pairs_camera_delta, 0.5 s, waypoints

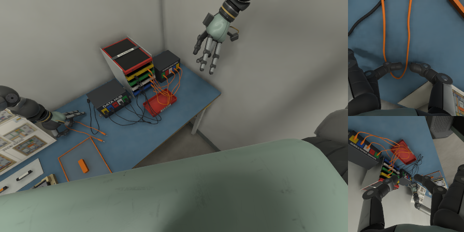R 99 -252 514, -46 49 74, 17 87 -47, 34, tips 0 -26 145, 23 102 129, 0 25 146, -23 103 129. L -583 70 701, 1 44 90, -30 86 -41, 12, tips 0 16 129, 23 -103 129, 0 -14 131, -23 -101 131. Base. Camera 659, 0 -48 -88

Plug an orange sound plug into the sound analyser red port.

R: position x=+0 y=+0 z=+0 rotation rx=+0.0 ry=-0.1 rz=+0.0 grip=+1 thumb thumb_x=+0 thumb_y=+0 thumb_z=+0 index index_x=+0 index_y=+0 index_z=+0 middle middle_x=+0 middle_y=+0 middle_z=+0 ring ring_x=+0 ring_y=+0 ring_z=+0 | L: position x=+1 y=+6 z=+9 grip=+1 thumb thumb_x=+0 thumb_y=+0 thumb_z=+0 index index_x=+0 index_y=+0 index_z=+0 middle middle_x=+0 middle_y=+0 middle_z=+0 ring ring_x=+0 ring_y=-3 ring_z=-3 | base forward=+0 left=+0 turn_left=+0.0
